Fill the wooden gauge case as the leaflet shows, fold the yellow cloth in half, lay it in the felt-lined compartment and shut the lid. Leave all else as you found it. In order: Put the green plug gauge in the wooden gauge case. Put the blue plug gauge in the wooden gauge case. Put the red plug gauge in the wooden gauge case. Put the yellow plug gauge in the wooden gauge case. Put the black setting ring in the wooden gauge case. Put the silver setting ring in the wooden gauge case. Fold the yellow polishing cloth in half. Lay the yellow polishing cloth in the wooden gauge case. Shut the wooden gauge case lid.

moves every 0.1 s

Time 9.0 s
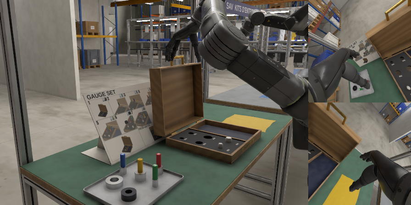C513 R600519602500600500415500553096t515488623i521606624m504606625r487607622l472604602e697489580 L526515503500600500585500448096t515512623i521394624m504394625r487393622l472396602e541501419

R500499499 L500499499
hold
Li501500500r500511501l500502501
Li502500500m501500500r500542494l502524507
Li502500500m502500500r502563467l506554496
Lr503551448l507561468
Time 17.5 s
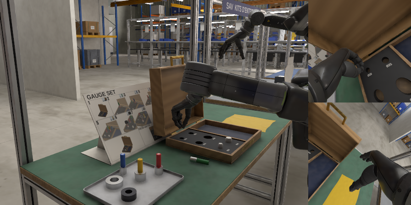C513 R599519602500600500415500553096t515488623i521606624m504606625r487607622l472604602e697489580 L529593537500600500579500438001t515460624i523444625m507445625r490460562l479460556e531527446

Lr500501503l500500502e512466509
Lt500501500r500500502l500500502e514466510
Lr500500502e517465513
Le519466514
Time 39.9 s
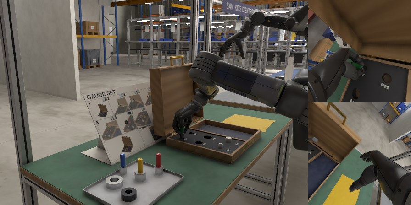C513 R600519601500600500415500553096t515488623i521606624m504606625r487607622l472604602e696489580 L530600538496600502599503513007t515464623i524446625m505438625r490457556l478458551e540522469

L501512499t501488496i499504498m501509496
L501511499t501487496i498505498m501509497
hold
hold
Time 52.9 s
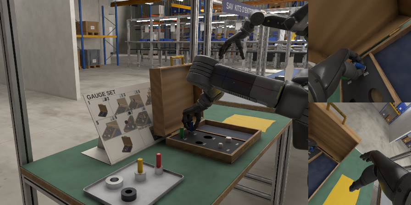C513 R599520602500600500415500553096t515488623i521606624m504606625r487607622l472604602e696489580 L543602554497600502579503439010t516465624i524441625m506440625r489457556l478458551e539524468

L500504498
hold
hold
hold
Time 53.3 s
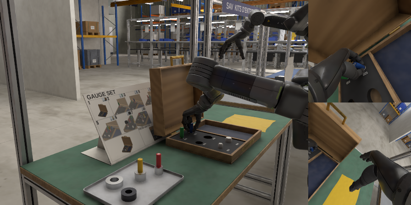C513 R600519602500600500415500553096t515488623i521606624m504606625r487607622l472604602e696489580 L543603553497600502579504439010t516465624i524441625m506440625r489457556l478458551e539525468

L500497499t500489496i499504498m500507497
L500495499t500496499i500502500m500502499
L500490499t500501500i500499500m500499500
L501485499t500501500i500499500m500499500
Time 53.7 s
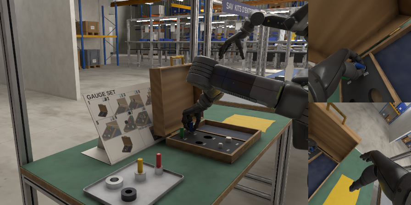C513 R599520602500600500415500553096t515488623i521606624m504606625r487607622l472604602e696489580 L543601553497600502579503439013t516467624i524440625m506438626r489457556l478458551e539525467

L501476499t500502500i500498500m500498500
L500469497500501500500t500502500i500497500m500498500e502482493
L494470489500504500500t500506500i500494500m500495500r500501501l500501501e499480483
L489476479499507500500t500511500i500490500m500490500l500500503
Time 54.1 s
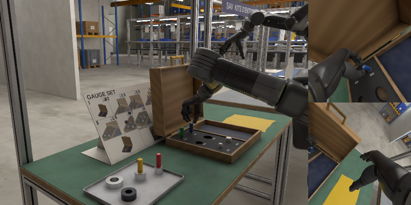C513 R600519602500600500415500553096t515488623i521606624m504606625r487607622l472604602e697489580 L541590551497600502577504436021t515471624i524435625m506434626r490457556l478459551e539518463

L481481464499510499500m500492500r500502506l500501504
L476484454499512498500r500501504l501502506
L473486448499513498500r500501507e488497436
L474488447499514499500r500501505l500500502e493499434
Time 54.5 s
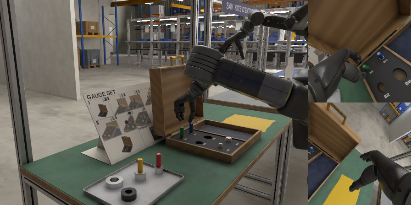C513 R599520601500600500415500553096t515488623i521606624m504606625r487607622l472604602e696489580 L530583530499600501563501422036t515479624i524428625m506428626r490459564l478460558e533515434

L475490448499513499500r500501503l500500502e497504436
L475493447499512499500r500500502e501508437
L475496446499510500500e505511439
L475499446500509500500e508516443
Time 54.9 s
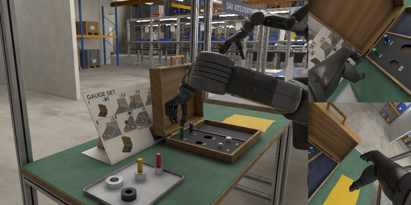C513 R599519602500600499415500553096t515488623i521606624m504606625r487607622l472604602e697489580 L521582510499600500551500414036t515479624i524428625m506428626r490460566l478461559e534518415

L475501446500508500500e512516445
L475503446499507499500
L475505447499506500500
L475508447500505500500
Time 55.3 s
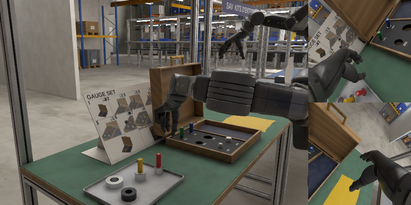C513 R599519601500600500415500553096t515488623i521606624m504606625r487607622l472604602e697489580 L511584488500600500543500410036t515479624i524428625m506428626r490459566l478461559e540526393

L476509448500504500500
L477510451499504500500
L483511463499503500500
L488511475499503500500
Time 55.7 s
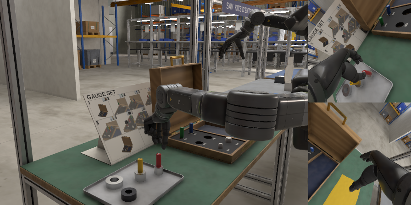C513 R599519601500600500415500553096t515488623i521606624m504606625r487607622l472604602e697489580 L502589469500600500538500407036t515479624i524428625m506428626r490459566l478461559e548535379

L494506488
hold
hold
L501499500
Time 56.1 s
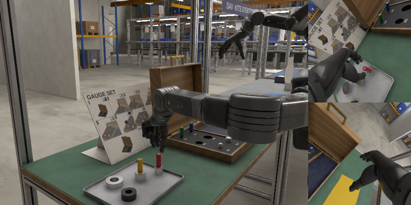C513 R599519601500600500415500553096t515488623i521606624m504606625r487607622l472604602e697489580 L502589468500600499537500407036t515479624i524428625m506428626r490459566l478461559e548536378

L501501500t500497500i500503500m500504500
L500512499t500495500i500505500m500506500e499500500
L500523499501500500500i500505500m500506500e498502501
L500530499t500496500i500505500m500506500e498504502
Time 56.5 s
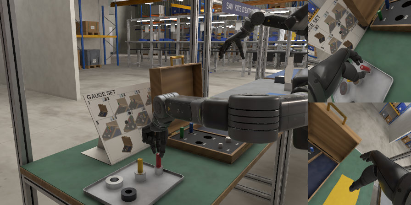C513 R599519601500600500415500553096t515488623i521606624m504606625r487607622l472604602e697489580 L502596468500600500537500407026t515474624i524433625m506434626r490459566l478461559e548536379

L500530499t500496500i500505500m500506500
L500523500t500496500i500505500m500506500
L500514500t499496500i500505500m500506499
Lt499496500i500505500m500505499
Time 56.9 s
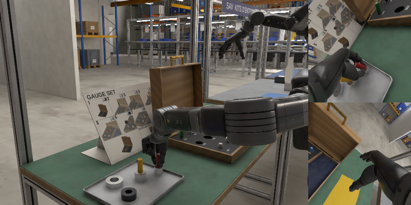C513 R599519601500600500415500553096t515488623i521606624m504606625r487607622l472604602e697489580 L501605468500600500537500407015t515470624i524439626m506441625r490459566l478461559e547538379

L501501500t500496500i500506500m500501500
Lt500495500
Lt500496499i499502499m500502499
Lt501490497i498504498m500506498r500500498l501500498
Lt502488496i498506498m499507497r500500497
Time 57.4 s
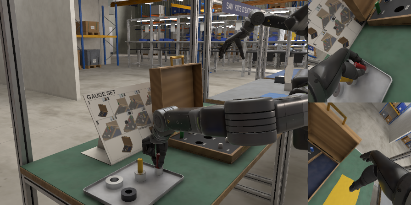C513 R599519601500600500415500553096t515488623i521606624m504606625r487607622l472604602e697489580 L501605468500600500537500407011t515468625i524441626m506442625r490459565l478461559e547538379

Li499506498l501499497
Lt502488496i499508497m499507497r500500497
Lt501488496r500500497l501499498
Lt501487496l500500498
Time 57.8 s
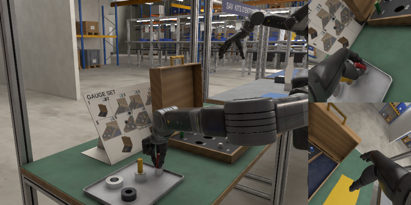C513 R599519601500600500415500553096t515488623i521606624m504606625r487607622l472604602e696489580 L501605468500600500537500407009t515467624i524442625m505444625r490459562l479460556e547538379

Lr500500497l500500498
L501499501l500500498
Lt501486496r500499497l500499498
Li498508498l500499498
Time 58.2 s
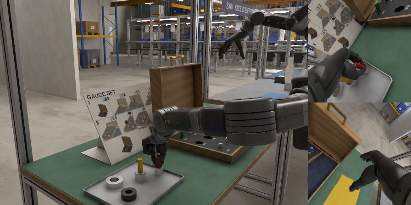C513 R599519601500600500415500553096t515488623i521606624m504606625r487607622l472604602e697489580 L501605468500600500537500407009t515467624i525442625m505444625r490459558l478459553e547538380

Lr500499498l500499498
Lt501485495i498509497m500506497r500499498
L501493501
L501484502m500507497r500499499
L507476509t502483494i497509496r500499499
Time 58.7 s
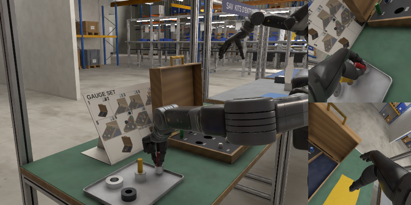C513 R599519601500600500415500553096t515488623i521606624m504606625r487607622l472604602e696489580 L502602468500600500537500407009t514467624i525442626m505444625r490458556l478458551e547538379

L518473521
L527475533
L532480540i498510497e488484521
L535485543e485481527
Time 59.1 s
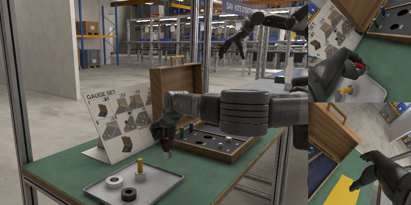C513 R599519601500600500415500553096t515488623i521606624m504606625r487607622l472604602e697489580 L511593480500600500537500407009t514466624i524441625m505444625r490457556l478458551e544533384

L536488544500499500500e484480532
L536490543e484483536
L536489543500499499500e485482540
L537492543e486483543
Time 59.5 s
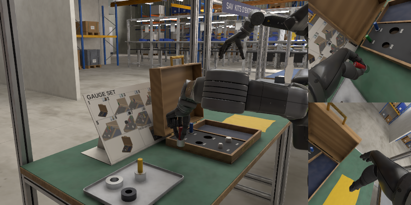C513 R599520601500600500415500553096t515488623i521606624m504606625r487607622l472604602e696489580 L526589499500600500538500408009t515466624i524441626m505444625r490457556l478458551e537525399

L538496543e487487546
L538502542e489490550
L537505541501501500500e492493552
L531508534
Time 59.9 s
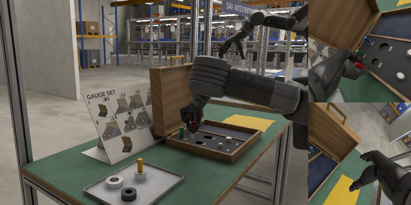C513 R599520602500600500415500553096t515488623i521606624m504606625r487607622l472604602e696489580 L541590517500600500538499408009t515466624i524441626m505444625r490457556l478458551e532521419

L522508523
L512506512
L505503504
L502500501t501485495i498511496
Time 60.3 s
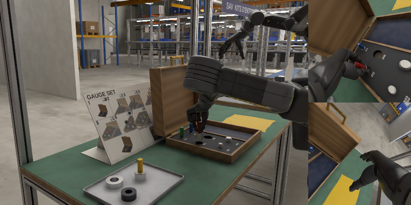C513 R599519602500600500415500553096t515488623i521606624m504606625r487607622l472604602e696489580 L547593524500600500538500407009t515466624i524441626m505444625r490457556l478458551e531522429

hold
L500499499
hold
hold
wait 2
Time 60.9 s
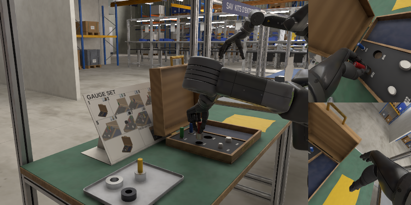C513 R599520602500600500415500553096t515488623i521606624m504606625r487607622l472604602e696489580 L547593524500600500538500407009t514466624i524441626m505444625r490457556l478458551e531522429

hold
L500498497
hold
hold
L501499499
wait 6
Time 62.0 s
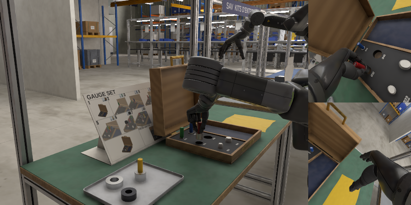C513 R599519602500600500415500553096t515488623i521606624m504606625r487607622l472604602e696489580 L547593524500600500538500407009t514466624i524441626m505444625r490457556l478458551e531522429

L499503497502500501500
L499507495504500502500
L500510495
L500510497
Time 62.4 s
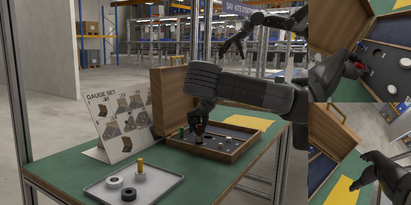C513 R599519602500600500415500553096t515488623i521606624m504606625r487607622l472604602e696489580 L547596523498600504538504407009t514466624i524441626m505444625r490457556l478458551e530525427

L501512499t502485495i497512495
L501513499501500500500
L500512499
L500509499
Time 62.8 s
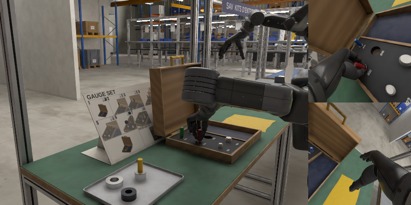C513 R599520602500600500415500553096t515488623i521606624m504606625r487607622l472604602e696489580 L547602523499600504538504407009t514467624i524442625m505444625r490457556l478458551e529530427

L500504499e500501502
Le501497502
hold
hold
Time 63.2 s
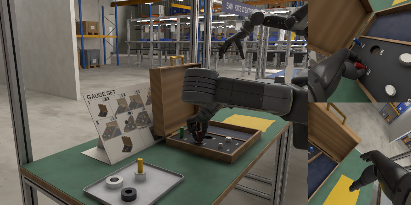C513 R599519602500600500415500553096t515488623i521606624m504606625r487607622l472604602e697489580 L547603523499600504538505407009t514467624i524442625m505444625r490457556l478458551e529530428

L500497499t501488497i498508497m500505498
L500495499t500496499i499503499m500502499
L500491499t500501500i500499500m500499500
L501487499i500499500m500498500
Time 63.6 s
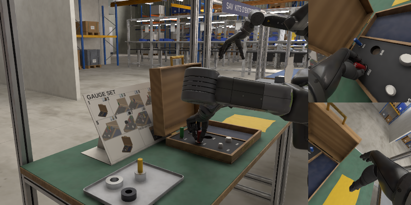C513 R599520602500600500415500553096t515488623i521606624m504606625r487607622l472604602e697489580 L547602523499600504538504407011t514468624i524441626m505443625r490457556l478458551e529529428

L501478499t500501500i500498500m500498500
L500470498t500502500i500498500m500497500
L495470494t501505500i500494500m500493500r500501502l500501501
L488477487499500500500t501510500i500489500m500487500
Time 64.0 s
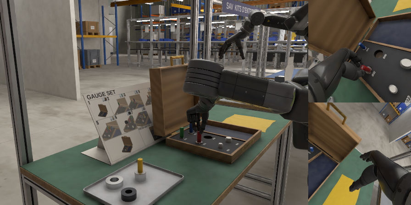C513 R600519602500600500415500553096t515488623i521606624m504606625r487607622l472604602e697489580 L546592522498600504538505407018t514471624i524438626m505439625r490458556l478458551e531523425

L476484477t501508500m501489500r500501505l501502505e507490471
L466488468499500499500r500501504l501501503
L461492461499500499500r500501507l500501503
L460496458m500499500l501502503
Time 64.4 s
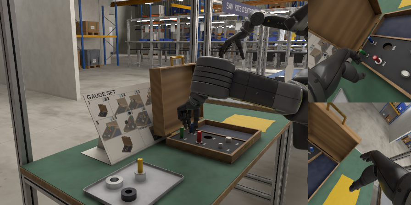C513 R599520602500600500415500553096t515488623i521606624m504606625r487607622l472604602e697489580 L533586510499600503538503407035t515479624i524428626m506428625r490459562l478460555e534522409

L462499459499501500500r500500504
L463499459l501501502e513511464
L464500458498500500500l500500501e514510466
L463500458e513513471
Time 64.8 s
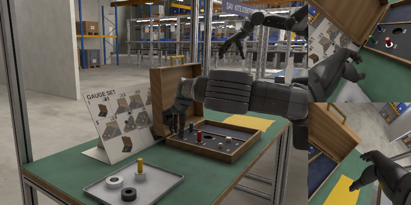C513 R599519601500600500415500553096t515488623i521606624m504606625r487607622l472604602e696489580 L518586493500600502537502407036t515479624i524428626m506428625r490459565l479462558e540527393

L462500458l500499501e513512474
L463500459
L463499459499500500500l500499501
L462500460
